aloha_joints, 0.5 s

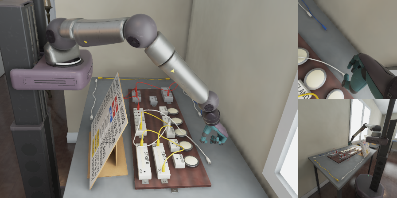R joints 38 79 32 67 -26 25 -28, 636 -155 868, -24 -1 -97, 93 28 -23, 8, tips 18 30 106, 18 64 108, 6 43 74, -10 40 66, -22 39 60. Torso joints 853. Base. Camera 265 -984 1510, 12 88 -46, 99 -10 6
[0.672, 1.372, 0.553, 1.166, -0.455, 0.439, -0.489, 0.09, 0.018, 0.030, 0.106, 0.018, 0.064, 0.108, 0.006, 0.043, 0.074, -0.010, 0.040, 0.066, -0.022, 0.039, 0.060, 0.853, 0.000, 0.000, 0.000]

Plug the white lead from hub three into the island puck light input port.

[0.826, 1.497, 0.660, 1.161, -0.488, 0.342, -0.697, 0.08, 0.018, 0.030, 0.106, 0.018, 0.064, 0.108, 0.006, 0.044, 0.074, -0.010, 0.040, 0.067, -0.021, 0.039, 0.060, 0.853, 0.000, 0.000, 0.000]
